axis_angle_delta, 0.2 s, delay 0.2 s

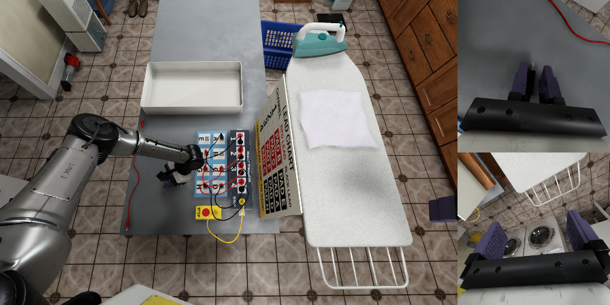R 355 -375 476, 0 0 -100, 0 -100 0, 94. L 319 311 32, -57 53 -63, 68 73 0, 21. Head 17 69. Camera 213 17 850, 34 11 -93, 30 -96 0

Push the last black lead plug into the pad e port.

right position: 0.1 -0.1 0.0; rotation: -0.87 -0.45 0.19 0.1
left position: -0.1 0.0 -1.0; rotation: -0.82 -0.50 -0.27 0.1
head: 0.1 0.0
